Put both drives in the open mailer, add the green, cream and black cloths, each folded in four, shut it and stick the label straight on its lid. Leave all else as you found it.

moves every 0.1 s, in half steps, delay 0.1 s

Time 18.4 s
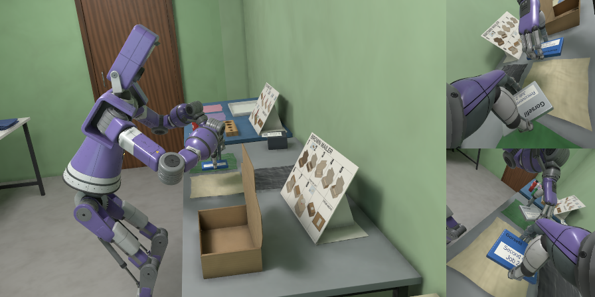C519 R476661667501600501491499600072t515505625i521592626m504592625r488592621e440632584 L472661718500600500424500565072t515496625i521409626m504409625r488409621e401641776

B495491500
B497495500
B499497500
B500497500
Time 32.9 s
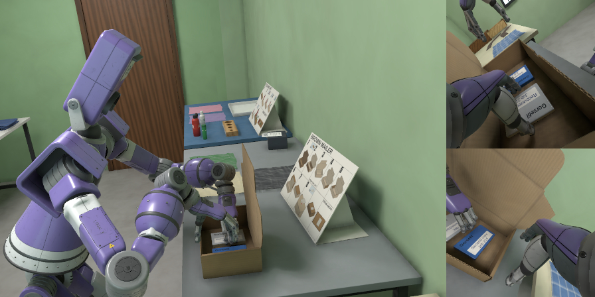C519 R481656505500600500600500508090t515494624i521598627m504599625r488600622e434636436 L487686561500600500492500600084t515503624i521404626m504403625r487404622e426647623

L499428503500494500500
L500428504500488500500
L497428508500478500500
L493432510500470500500
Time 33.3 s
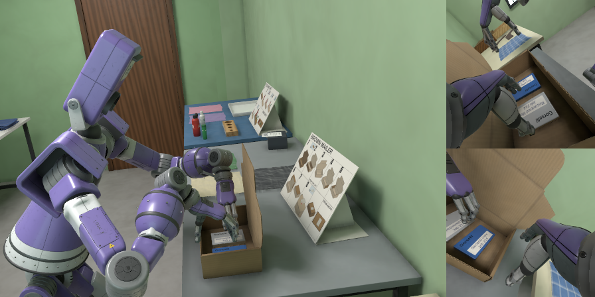C519 R481656505500600500600500508090t515494624i521598627m504599625r488600622e434636436 L487671562500600500483500599084t515503624i521404626m504403625r487404622e428643626

L491442513498466501500
L491450513498466501500
L491468515500466500500
L492482512500466500500
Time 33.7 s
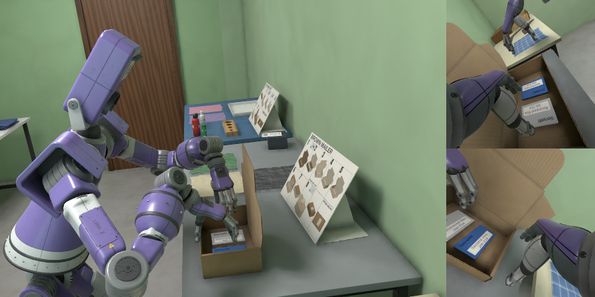C519 R481656505500600500600500508090t515494624i521598627m504599625r488600622e434636436 L485661564500600500460500592084t515503624i521404626m504403625r487404622e426642630

L492490512500464500500
L492492512500464500500
L491494515500466500500
L492494512500466500500
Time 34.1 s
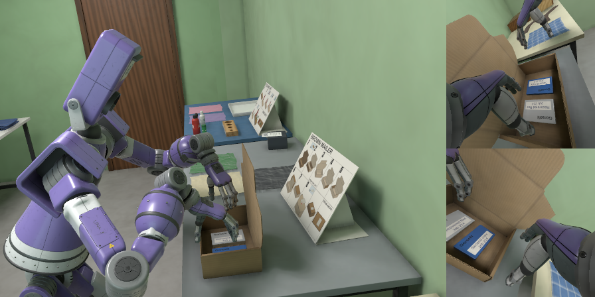C519 R481656505500600500600500508090t515494624i521598627m504599625r488600622e434636436 L483659567501600500438500579084t515503624i521404626m504403625r487404622e421642633

L493494514500464500500
L492494512500464500500
L491496513501466502500
L492496512501466502500
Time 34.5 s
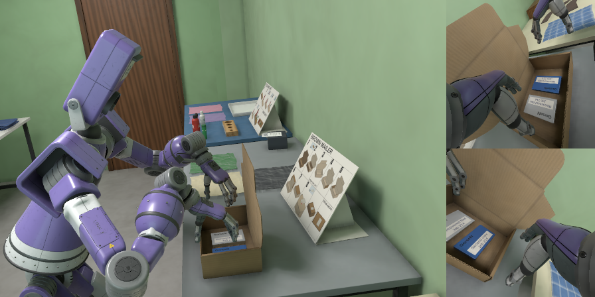C519 R481656505500600500600500508090t515494624i521598627m504599625r488600622e434636436 L482658570500600500421500561084t515503624i521404626m504403625r487404622e418643634

L493496514500466500500
L492496512500466500500
L492498512500464500500
L492498512500464500500
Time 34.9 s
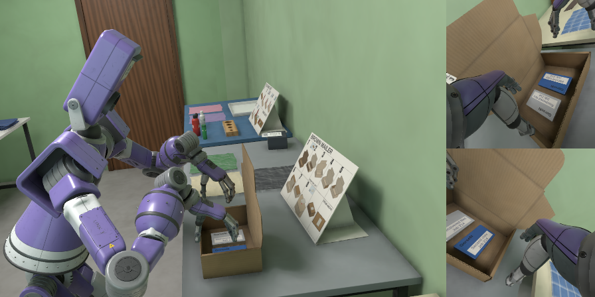C519 R481656505500600500600500508090t515494624i521598627m504599625r488600622e434636436 L480657572500600500409500542084t515503624i521404626m504403625r487404622e417644634

L493498514500464500500
L493498514500466500500
L493498514502466499500
L492500512502466499500
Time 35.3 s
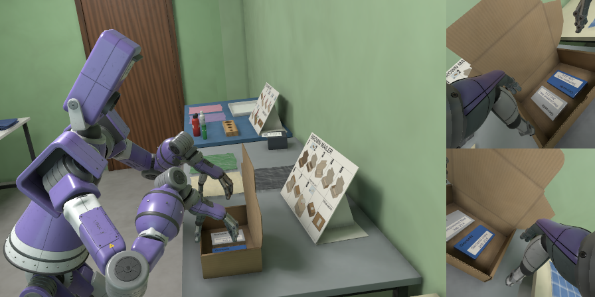C519 R481656505500600500600500508090t515494624i521598627m504599625r488600622e434636436 L479657575500600500401500515084t515503624i521404626m504403625r487404622e416647632

L494500511500468500500
L493500510501472502500
L495500509501480502500
L498500505500486500500
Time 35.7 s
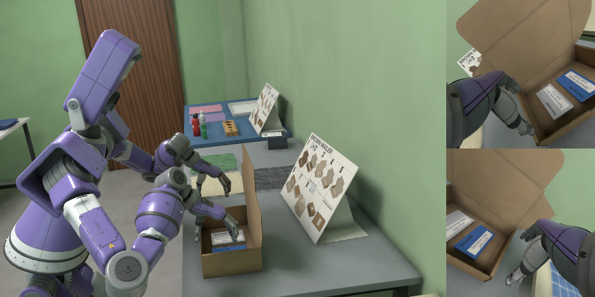C519 R481656505500600500600500508090t515494624i521598627m504599625r488600622e434636436 L478656577500600500400500496084t515503624i521404626m504403625r487404622e417648630

L499500503500492500500
hold
L500500500
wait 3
B500502500
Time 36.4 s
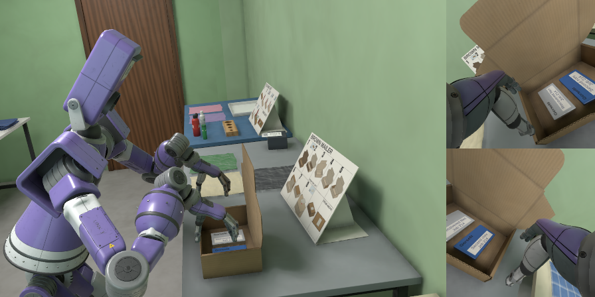C519 R481656505500600500600500508090t515494624i521598627m504599625r488600622e434636436 L477656578500600500400500492084t515503624i521404626m504403625r487404622e417649629

B499504500
R501500502 B499506500
B499508500
B499510500
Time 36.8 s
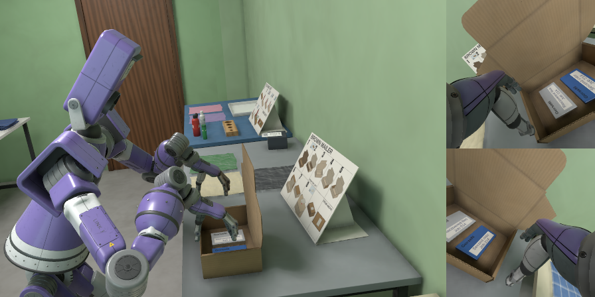C519 R480656507500600500600500508090t515494624i521598627m504599625r488600622e434636438 L477656580500600500400500492084t515503624i521404626m504403625r487404622e417649631

B499512500
B498513501
B498515501
B498517500
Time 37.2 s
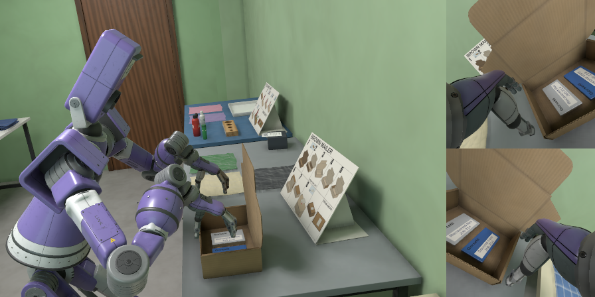C519 R480656512500600500600500508090t515494624i521598627m504599625r488600622e433636442 L476657584500600500400500492084t515503624i521404626m504403625r487404622e416649635

B498519500
B497520500
B497521501
B497523501
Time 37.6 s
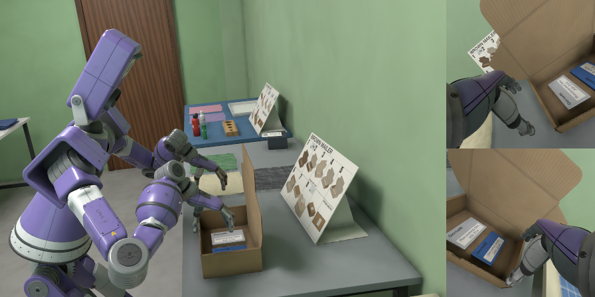C519 R478656521500600500600500508090t515494624i521598627m504599625r488600622e432636452 L474656593500600500400500492084t515503624i521404626m504403625r487404622e414649644

B497525501
B497526500
B497528500
B496529500
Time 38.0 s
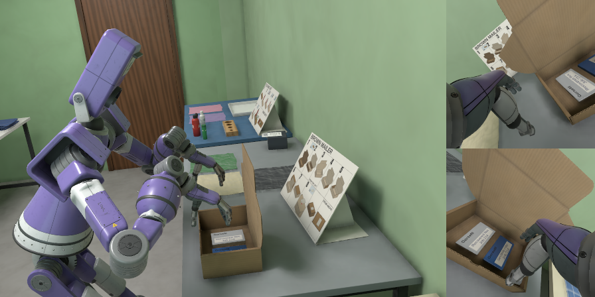C519 R476656532500600500600500509090t515494624i521598627m504599625r488600622e430636462 L472656604500600500400500491084t515503624i521404626m504403625r487404622e412649655

B496530501
B496531501
B496533501
B496535501
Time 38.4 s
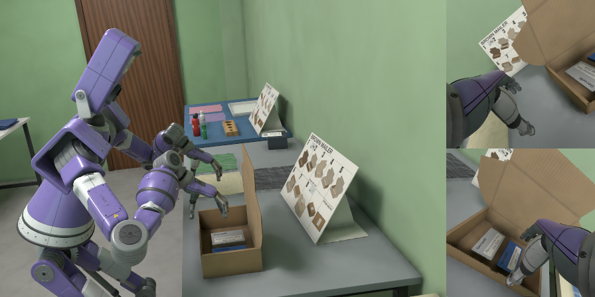C519 R474656543500600500600500509090t515494624i521598627m504599625r488600622e428636471 L470656615500600500400500491084t515503624i521404626m504403625r487404622e410649664

B496535501
B495536501
B495537500
B495539500
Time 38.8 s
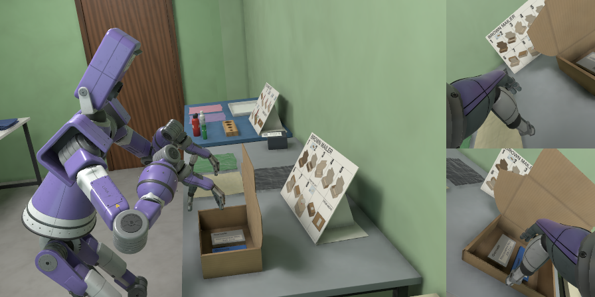C519 R470656559500600500600500509090t515494624i521598627m504599625r488600622e425636490 L466656632500600500400500491084t515503624i521404626m504403625r487404622e406649682

B495539501
B495540501
B495540501
B495541501
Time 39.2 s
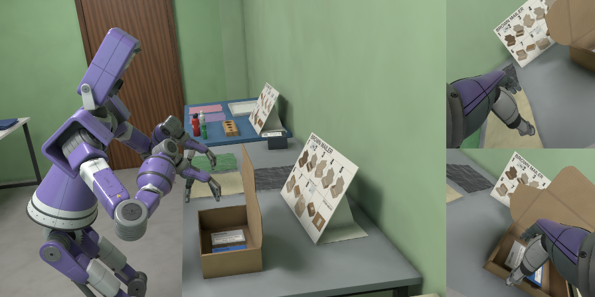C519 R468656574500600500600500509090t515494624i521598627m504599625r488600622e422636502 L463656646500600500400500491084t515503624i521404626m504403625r487404622e403649695

L500500500 B495542501
B495542501
B494542501
B494544501
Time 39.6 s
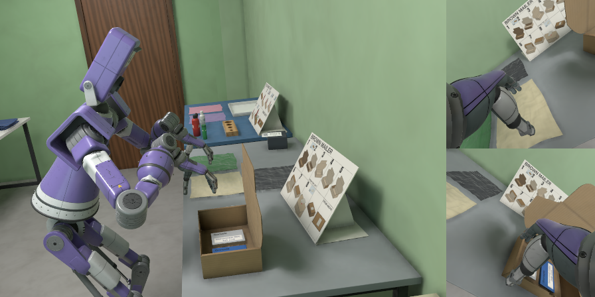C519 R464656593500600500600500510090t515494624i521598627m504599625r488600622e418636523 L459656666500600500400500490084t515503624i521404626m504403625r487404622e399649716

B495543501
B495544501
B494544501
B494543500
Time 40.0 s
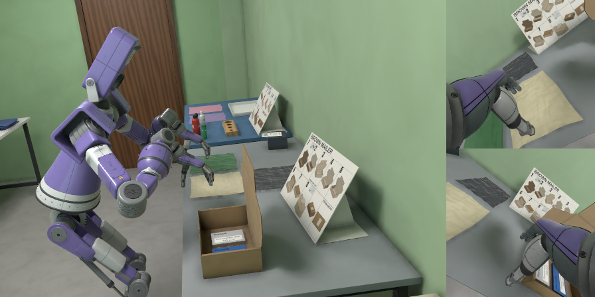C519 R461656609500600500600500510090t515494624i521598627m504599625r488600622e416636537 L456657681500600500400500490084t515503624i521404626m504403625r487404622e396649729

B494543500
B495544501
B495543501
B495543501
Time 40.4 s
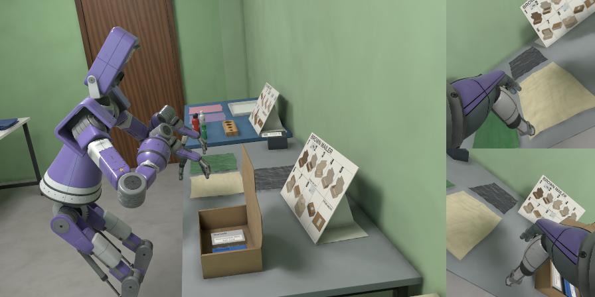C519 R457656627500600500599500510090t515494624i521598627m504599625r488600622e412636554 L452656699500600500401500490084t515503624i521404626m504403625r487404622e392649747

B494543501
B494543501
B495541501
B495541501
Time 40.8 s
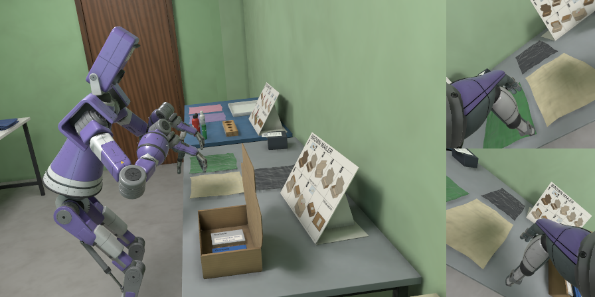C519 R453656647500600500599500510090t515494624i521598627m504599625r488600622e408636576 L448656719500600500401500490084t515503624i521404626m504403625r487404622e387649769

B495541501
B495539501
B495539501
B495538501
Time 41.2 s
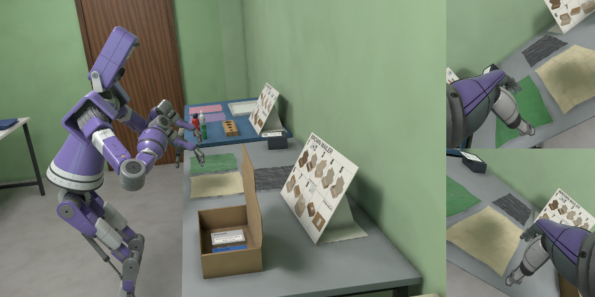C519 R450656661500600500599500511090t515494624i521598627m504599625r488600622e405636589 L444656734500600500401500489084t515503624i521404626m504403625r487404622e384649781

B495537500
B496536500
B496535501
B496534501
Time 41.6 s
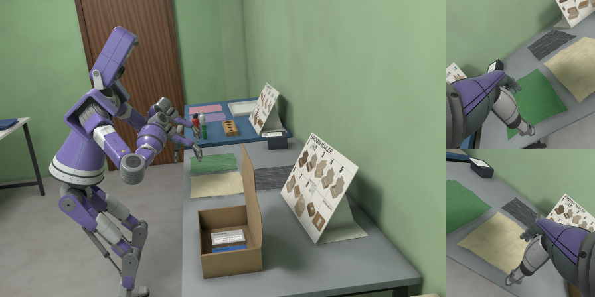C519 R446656676500600500599500511090t515494624i521598627m504599625r488600622e402636604 L441656749500600500401500489084t515503624i521404626m504403625r487404622e380649796

B495534501
B496532501
B496531501
B497529500
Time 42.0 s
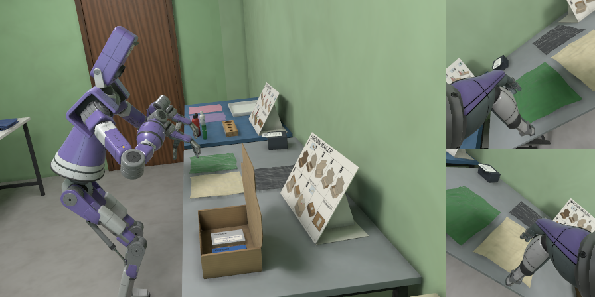C519 R443656692500600500599500511090t515494624i521598627m504599625r488600622e399636621 L438656764500600500401500489084t515503624i521404626m504403625r487404622e376649813

B496527500
B497526500
B497525501
B497524501
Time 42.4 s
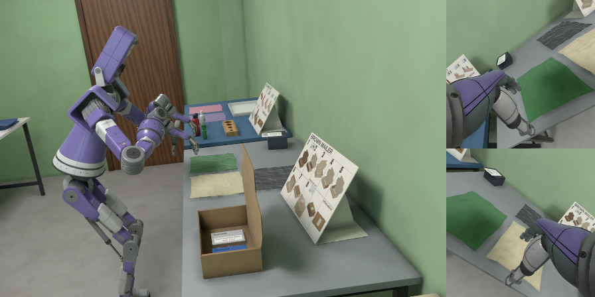C519 R441656701500600500599500511090t515494624i521598627m504599625r488600622e397636629 L435656773500600500401500489084t515503624i521404626m504403625r487404622e374649821

B497522501
B497519500
B498518500
B498517500
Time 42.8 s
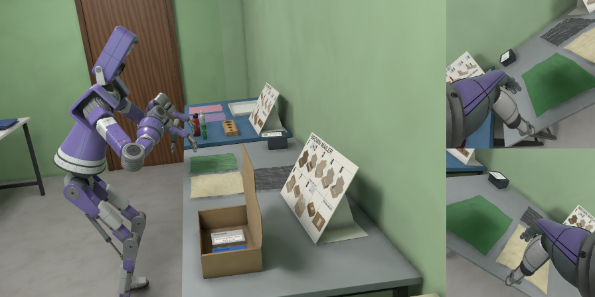C519 R439656710500600500599500511090t515494624i521598627m504599625r488600622e395636638 L433656782500600500401500489084t515503624i521404626m504403625r487404622e372649830

B498515500
B498513500
B499511501
B499510501
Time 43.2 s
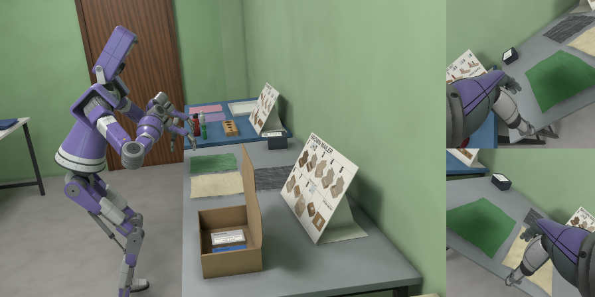C519 R438656716500600500599500511090t515494624i521598627m504599625r488600622e394636644 L432656788500600500401500489084t515503624i521404626m504403625r487404622e371649837

B499508500
B499506500
B499504500
B500503500
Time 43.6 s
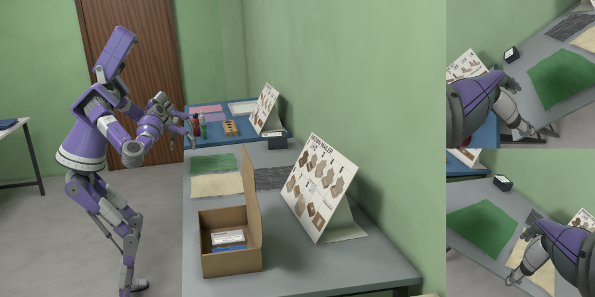C519 R437656719500600500599500511090t515494624i521598627m504599625r488600622e393636648 L431656791500600500401500489084t515503624i521404626m504403625r487404622e370649840

hold
hold
hold
hold
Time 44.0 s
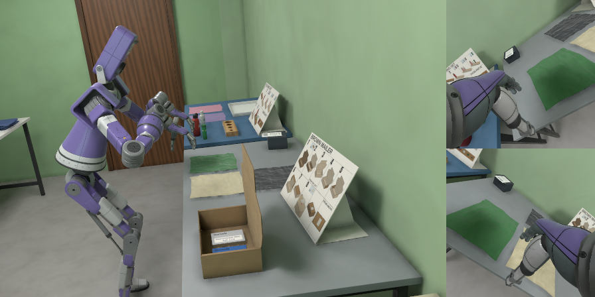C519 R437656719500600500599500511090t515494624i521598627m504599625r488600622e393636649 L432657792500600500401500489084t515503624i521404626m504403625r487404622e370649841

R511500504t500505500i500502499m500495500r500496500 L510500498t500495500i500504500m500505500r500504500
R523502507t500510500i500496499m500490500r500491500 L524502496t500489500i500509500m500510500r500510500
R537504514t500512500i500494499m500488500r500489500 L542504490t500487500i500511500m500512500r500512500
R549506515t500511500m500488500r500489500 L552506485t500488500i500511500m500512500r500512500
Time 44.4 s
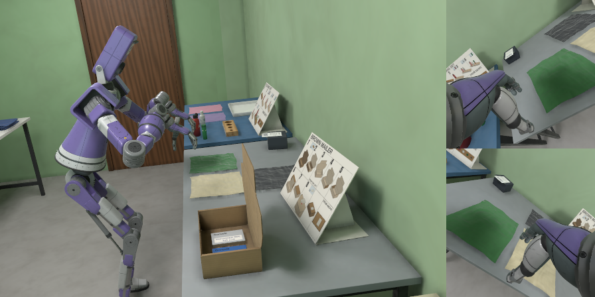C519 R440657720500600500599500511078t515501625i521595627m504593625r488594622e394636650 L434657791500600500401500489071t515496624i521410626m504410625r487410622e371649840

R559510519500502500500t500511500i500493499m500488500r500489500 L563510485500502500500t500489500i500511500m500512500r500512500
R564514519t500511500i500490500m500488500r500489500 L568514485t500495500i500507500m500507500r500506500
R567516522t500510500i500489500m500495500r500489500 L570518484t500493500m500502500r500504500
R566518520t500502500i501489500m500495500r500495500 L568520485t500501500i500502500m500502500r500502500
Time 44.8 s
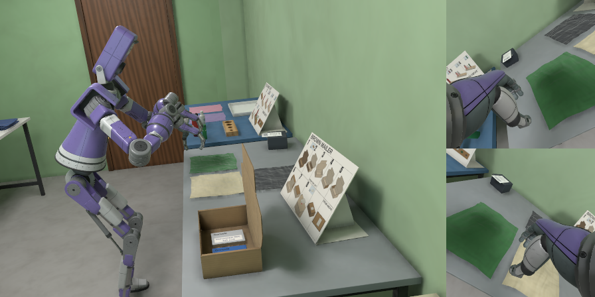C519 R452659724500600500599501510053t515514625i520585626m504578625r488580622e399637656 L447659788499600500401499489048t515485624i521422626m504422625r487422622e378648835

R564524519t500502500i501495500m500497500r500496500 L569522487499502498500t500497500i500504500m500503500r500503500
R561526518501502497500t500502500i500495500 L567524487t500495499i500505499m500502499
R561528518i500498500m500499500 L565526488t501483497i500510498m501505499
R558528517t500510498i500494499m500497499e520498530 L560530488t499500500i500501500m501500500
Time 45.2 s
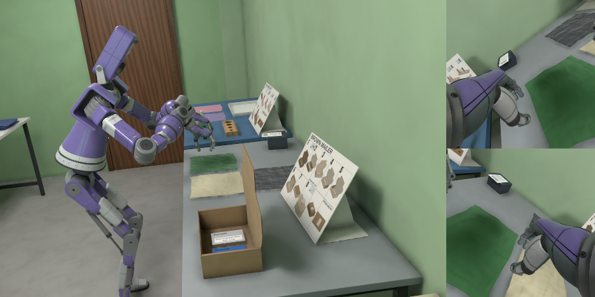C519 R465664728500600500600500510043t515518625i521577626m504575625r488575622e403638663 L461664785499600500400499490040t515481624i521426625m504425625r487425622e385647828

R558530517500502500500t500502500i500498500m500499500e521496532 L560532488501502497500t500495500i500503500m500503500
R558532516t500499500i500499500m500501500 L559532491t499507502i500495501m500499501
R557534514m500501500 L558532491
R554536513t500498500m500501500 L558536491
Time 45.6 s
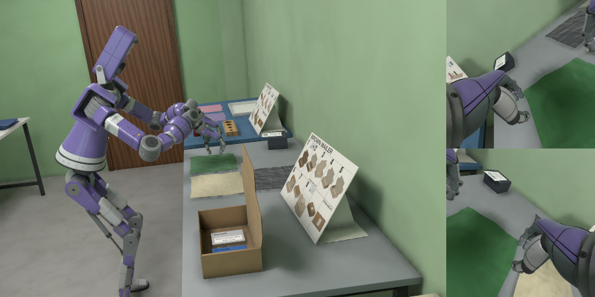C519 R479671732499600500600501509039t515520624i521574626m504574625r488575622e408638672 L475671782500600500400500491037t515478625i521427625m504426625r487425622e392646821

R554536513 L558536491t500502500i500499500
R557540514 L558540493
R554544513 L555544495
R549550511 L549550496
